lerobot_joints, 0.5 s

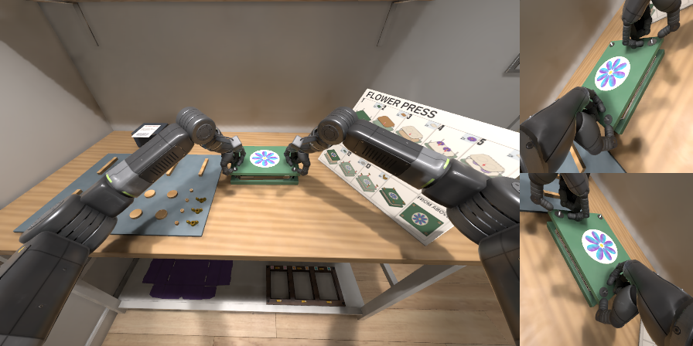R joints 98 34 -78 82 75 -67 20, 642 -121 56, -3 -1 -100, 87 49 -3, 16, tips 17 25 107, 17 69 108, 6 44 74, -10 42 63, -22 41 57. L joints 86 25 -58 81 61 -78 16, 643 88 56, -3 1 -100, -86 51 3, 16, tips 17 -25 106, 17 -69 107, 6 -43 72, -10 -40 63, -21 -39 56. Torso joints 167. Base. Head 0 30. Camera 181 0 435, 76 0 -65, 0 -100 0
{"right_j1.pos": 97.6, "right_j2.pos": 33.9, "right_j3.pos": -77.8, "right_j4.pos": 82.2, "right_j5.pos": 74.7, "right_j6.pos": -66.6, "right_j7.pos": 19.7, "right_grip.pos": 17, "right_thumb_x.pos": 17.3, "right_thumb_y.pos": 24.8, "right_thumb_z.pos": 106.9, "right_index_x.pos": 17.5, "right_index_y.pos": 68.7, "right_index_z.pos": 108.1, "right_middle_x.pos": 6.5, "right_middle_y.pos": 43.5, "right_middle_z.pos": 73.7, "right_ring_x.pos": -9.9, "right_ring_y.pos": 42.1, "right_ring_z.pos": 62.6, "right_little_x.pos": -22.0, "right_little_y.pos": 40.8, "right_little_z.pos": 56.8, "left_j1.pos": 85.7, "left_j2.pos": 25.4, "left_j3.pos": -57.8, "left_j4.pos": 80.7, "left_j5.pos": 61.3, "left_j6.pos": -78.2, "left_j7.pos": 16.2, "left_grip.pos": 17, "left_thumb_x.pos": 17.5, "left_thumb_y.pos": -25.2, "left_thumb_z.pos": 106.4, "left_index_x.pos": 17.2, "left_index_y.pos": -68.8, "left_index_z.pos": 107.4, "left_middle_x.pos": 6.4, "left_middle_y.pos": -43.5, "left_middle_z.pos": 72.3, "left_ring_x.pos": -9.6, "left_ring_y.pos": -40.4, "left_ring_z.pos": 63.0, "left_little_x.pos": -21.3, "left_little_y.pos": -38.5, "left_little_z.pos": 55.9, "t1.pos": 167.4, "forward.pos": 0.0, "left.pos": 0.0, "turn_left.pos": 0.0, "pan.pos": 0.1, "tilt.pos": 29.6}

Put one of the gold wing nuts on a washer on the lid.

{"right_j1.pos": 99.8, "right_j2.pos": 33.3, "right_j3.pos": -76.5, "right_j4.pos": 81.3, "right_j5.pos": 76.2, "right_j6.pos": -69.3, "right_j7.pos": 19.0, "right_grip.pos": 17, "right_thumb_x.pos": 17.2, "right_thumb_y.pos": 24.7, "right_thumb_z.pos": 107.4, "right_index_x.pos": 17.4, "right_index_y.pos": 68.4, "right_index_z.pos": 108.1, "right_middle_x.pos": 6.5, "right_middle_y.pos": 43.6, "right_middle_z.pos": 74.2, "right_ring_x.pos": -9.9, "right_ring_y.pos": 41.0, "right_ring_z.pos": 64.8, "right_little_x.pos": -22.0, "right_little_y.pos": 40.2, "right_little_z.pos": 58.0, "left_j1.pos": 88.2, "left_j2.pos": 24.8, "left_j3.pos": -56.8, "left_j4.pos": 79.9, "left_j5.pos": 62.6, "left_j6.pos": -80.7, "left_j7.pos": 15.9, "left_grip.pos": 17, "left_thumb_x.pos": 17.4, "left_thumb_y.pos": -25.1, "left_thumb_z.pos": 106.4, "left_index_x.pos": 17.3, "left_index_y.pos": -68.9, "left_index_z.pos": 107.3, "left_middle_x.pos": 6.4, "left_middle_y.pos": -43.4, "left_middle_z.pos": 73.5, "left_ring_x.pos": -9.6, "left_ring_y.pos": -40.1, "left_ring_z.pos": 65.7, "left_little_x.pos": -21.2, "left_little_y.pos": -38.2, "left_little_z.pos": 58.4, "t1.pos": 167.5, "forward.pos": 0.0, "left.pos": 0.1, "turn_left.pos": 0.0, "pan.pos": 0.1, "tilt.pos": 29.6}
